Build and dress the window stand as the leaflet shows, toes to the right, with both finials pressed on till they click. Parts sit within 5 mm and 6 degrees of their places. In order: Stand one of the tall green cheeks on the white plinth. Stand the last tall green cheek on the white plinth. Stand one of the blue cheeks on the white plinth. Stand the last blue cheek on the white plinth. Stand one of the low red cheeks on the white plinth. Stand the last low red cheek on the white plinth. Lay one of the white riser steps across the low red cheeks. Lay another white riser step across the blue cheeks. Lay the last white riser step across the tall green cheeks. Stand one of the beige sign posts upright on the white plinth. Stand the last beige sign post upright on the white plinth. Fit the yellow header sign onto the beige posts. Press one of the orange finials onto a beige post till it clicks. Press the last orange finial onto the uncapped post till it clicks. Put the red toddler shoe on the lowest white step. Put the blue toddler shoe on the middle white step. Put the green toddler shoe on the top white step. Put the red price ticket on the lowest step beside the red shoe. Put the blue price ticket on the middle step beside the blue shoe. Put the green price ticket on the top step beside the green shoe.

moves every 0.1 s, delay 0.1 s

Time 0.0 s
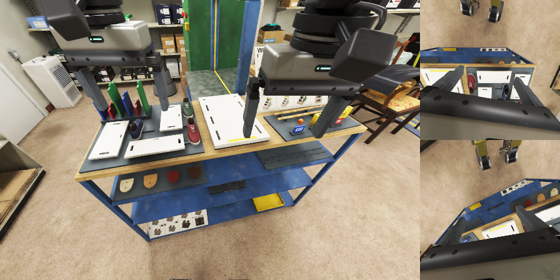C544 R530548299500600500400500502110e599505283 L462544315500600500400500502110e398500283

hold
R500497500 L500497500
R500490500e500491500 L500490500e500491500
R500482500e500482500 L500482500e500482500
R500478500e500478500 L500478500e500478500
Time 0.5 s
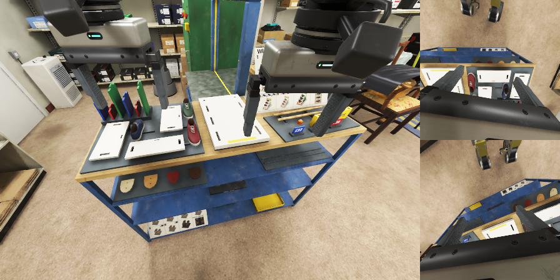C544 R530547299500600500400500502110e599505283 L462543315500600500400500502110e398500283

R500479500e500479500 L500479500e500479500
R500483500e500481500 L500484500e499481500
R500492500e500489500 L500492500
hold
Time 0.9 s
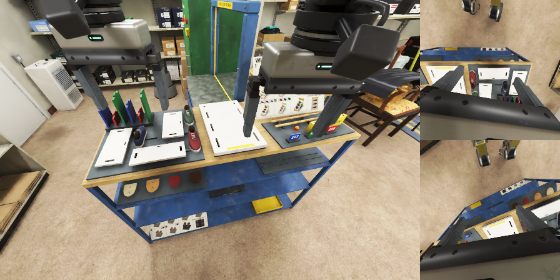C544 R530548299500600500400500502110e599505283 L462544315500600500400500502110e398500283

hold
hold
hold
R503499503502507500500 L498500501501494500500
R506500506503514500500 L495500504503486500500
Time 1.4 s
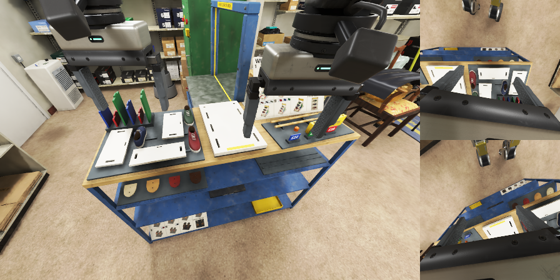C544 R530548299500600500400500503110e599504282 L462544315500600500400500501110e398500282

R510500510505523501500 L491501507505477499500
R513500513508531502500 L489501509507469498500
R515499515509535503500 L488501509507465497500e490497488
R516499516509536504500 L487501510508464496500e490497487
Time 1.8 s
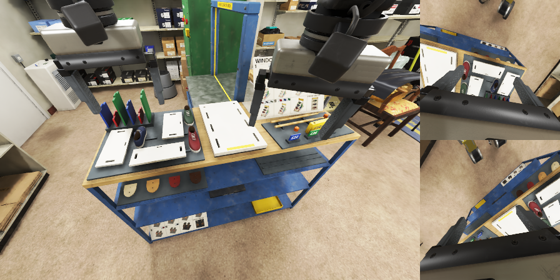C544 R535548304500600510409496541110e603504278 L458544318500600508407504462110e394499278

R517500516508536506500 L487501510508463495500e490499488
R516500516508536507500 L487501510507463494500e491501489
R516499516509536508500 L487501511508464493500e491501489
R516499516509536509500 L486501510508464492500
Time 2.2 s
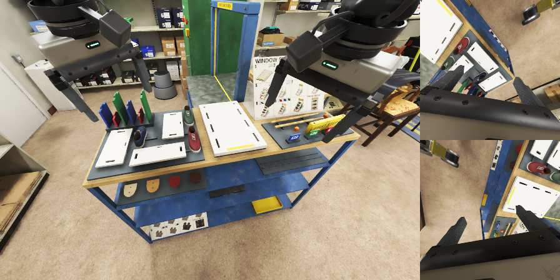C544 R542547311500597523445481581110e609505272 L452545322501598520443517420110e390499273

R516499516509535510500 L486500510508464490500
R516499516509535511500e510504488 L487500510508465489500
R516499516509535513500e510504487 L487501510507465489500
R516499516509534514500e510507488 L487501510507465488500
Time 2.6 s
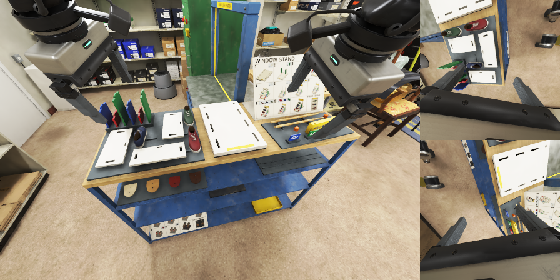C544 R549547318500593536499464593110e613508267 L446545327501595532495532405110e386502269

R516499516509533515500e510509489 L487501510508465486500
R516498516509533516500e509509490 L487501510508466485500
R516498515509533518500e509509489 L486500510507467484500
R517499515509532519500 L486500510507467483500
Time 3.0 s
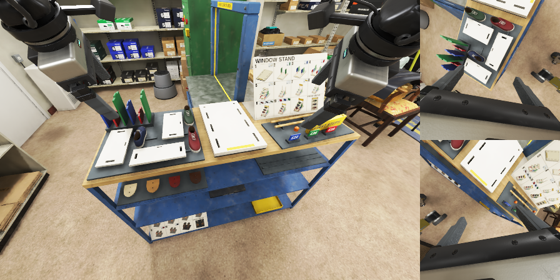C544 R556546325501587548553459574110e618512262 L440545332501590543550537422110e382505265

R517499516509531520500 L487500510508467482500
R516499516508531520500 L487501510508468482500
R515498515508530521500 L487501510507469481500e493508491
R515498515509528522500 L487501509507470480500e494507491
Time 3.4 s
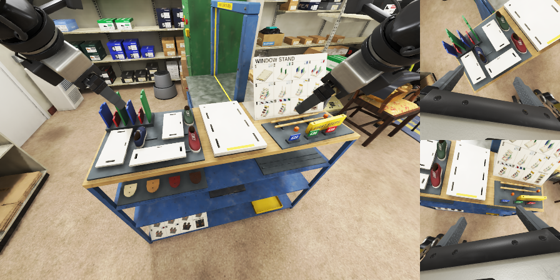C544 R564546332501580559590474534110e621517258 L434546336501584554589524461110e378509261

R513499513508523519500 L490500508506475483500
R510499509506517515500 L492500506505482487500
R506499506503511509500 L494500504503489492500
R503499503502506505500 L497500502502494495500
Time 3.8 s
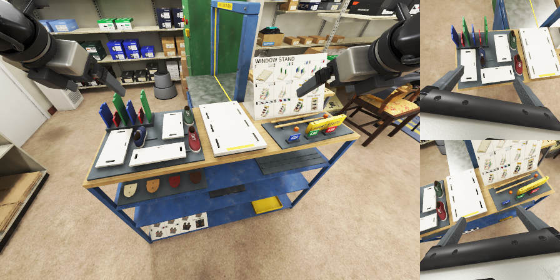C544 R569546337501574567600497502110e623520255 L430546339501579561600503495110e376512258

hold
R501500500
hold
hold
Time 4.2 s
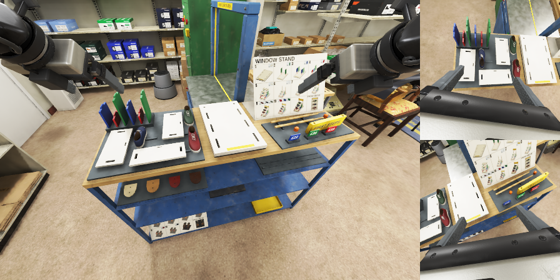C544 R570545338501573568600500499110e623520255 L430546340501579562600500498110e375513258

hold
B500500497
B500500486
B500500472
R501501500 L501499500 B500500458
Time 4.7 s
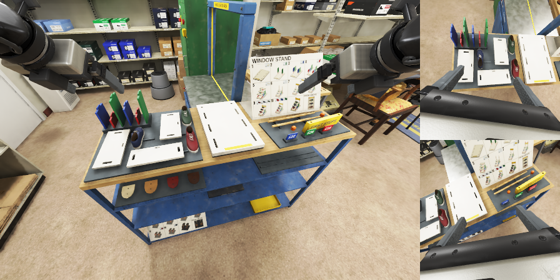C544 R570545338501573568600500499110e623520255 L430546340501579562600500498110e376513258

L502499500 B500500447
R501500499 B500500438
R501500499 L501500501 B500500432
B500500429
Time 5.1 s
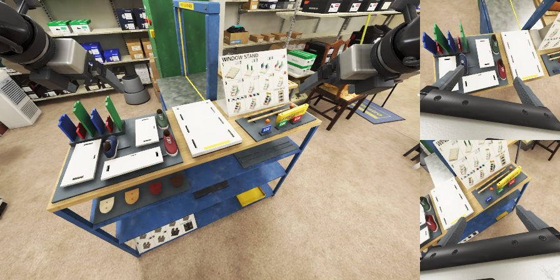C544 R570545338501573568600500499110e623521254 L430546340501579562600500498110e376512259

B500500429
R500500500500501500500 B500500433
B500500441
B500500451
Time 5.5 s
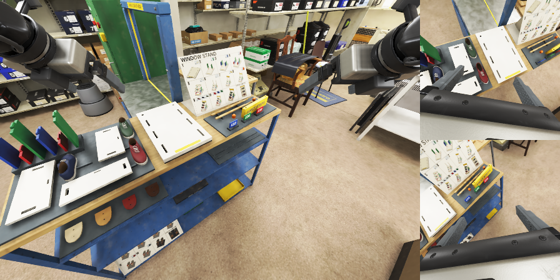C544 R570546338501573568600500498110e623521254 L430546340501579562600500498110e376512259

L499500499 B500500463
B500500476
R499500501
R498500501500499500500 L498500500
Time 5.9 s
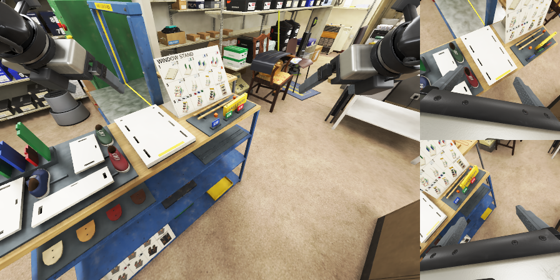C544 R570546338501573568600500498110e623521255 L430546340501579562600500498110e376512259

hold
hold
L501500500
hold
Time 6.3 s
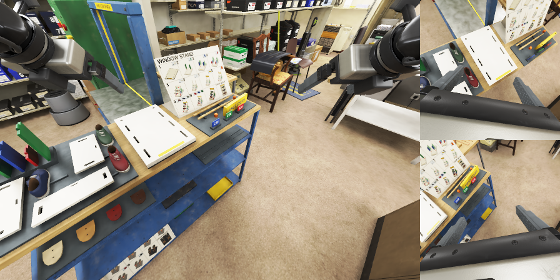C544 R569546338501573568600500499110e623521255 L430546340501579562600500498110e375513258

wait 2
B503500500
B513500499
B526500499
B539500498
